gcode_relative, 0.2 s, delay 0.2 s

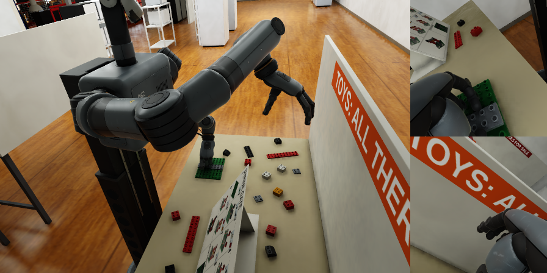R 537 50 1238, 0 0 -100, 100 0 0, 96, tips 17 -13 122, 29 106 123, 6 107 125, -18 107 121. L 147 266 775, -7 0 -100, -31 95 2, 14, tips 18 -25 108, 26 -67 108, 6 -45 63, -14 -43 56. Base. Camera 590 -631 1606, -36 76 -55, 92 37 -9

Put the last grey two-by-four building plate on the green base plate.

T2 G91 G1 X0.7 Y0.5 Z-3.2 A0.0 B0.0 C0.0 S0.0
